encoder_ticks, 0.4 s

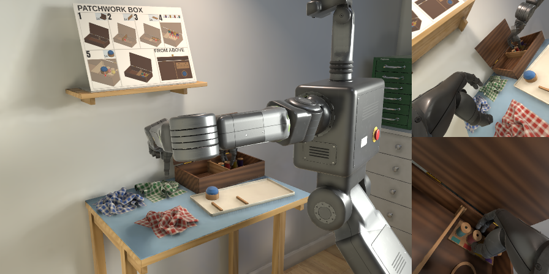R joints 66 42 -84 96 27 -68 80, 567 -213 60, 12 -3 -99, 96 -24 12, 32, tips 15 23 125, 24 70 126, 6 70 125, -10 40 66, -21 39 60. L joints 107 80 -117 113 108 -23 -24, 463 278 201, 25 -23 -94, -69 64 -34, 73, tips 15 -2 125, 24 -90 126, 6 -91 125, -10 -40 66, -21 -39 60. Torso joints 321. Base. Camera -393 1082 604, 62 -74 -26, -77 -64 -2
2802,2528,1093,3140,2350,1269,2963,32,15,23,125,24,70,126,6,70,125,-10,40,66,-21,39,60,3261,2957,720,3335,3282,1783,1769,73,15,-2,125,24,-90,126,6,-91,125,-10,-40,66,-21,-39,60,321,0,0,2048

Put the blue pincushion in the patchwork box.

2827,2539,1112,3175,2380,1229,2946,32,15,23,125,24,70,126,6,70,125,-10,40,66,-21,39,60,3261,2957,720,3335,3282,1783,1769,73,16,-3,124,24,-91,126,6,-91,125,-10,-40,66,-21,-39,60,321,0,0,2048
